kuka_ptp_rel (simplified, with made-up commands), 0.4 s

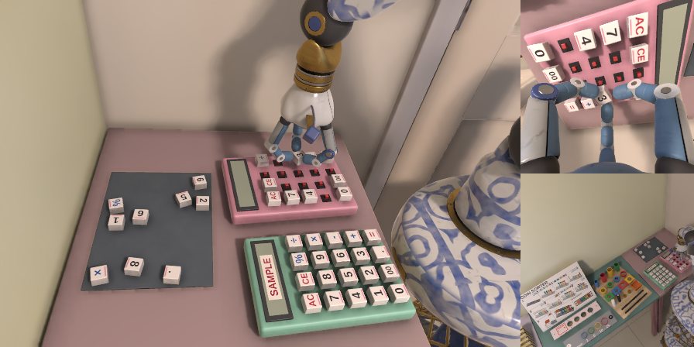R joints -17 18 -46 125 20 44 -2, 387 -137 66, 0 1 -100, 78 -63 0, 23, tips 0 -20 132, 15 9 131, -18 10 132. Torso joints 517. Base. Camera 561 385 505, -16 -73 -67, -99 11 11

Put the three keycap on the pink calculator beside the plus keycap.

PTP_REL {A1 -3.19, A2 -2.48, A3 -4.58, A4 5.67, A5 -0.58, A6 -2.96, A7 13.53}
GRIP(19.8)
